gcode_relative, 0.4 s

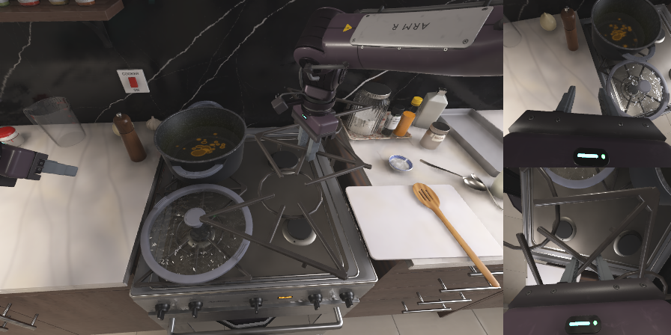R 588 -135 1083, 0 1 -100, 93 37 0, 32. L 480 398 1130, 55 -17 -81, -30 -95 0, 44. Base. Head 0 46. Camera 139 2 1486, 69 0 -72, 0 -100 0

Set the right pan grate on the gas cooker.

T1 G91 G1 X22.4 Y-6.5 Z-2.3 A0.2 B-0.5 C16.8 S0.0
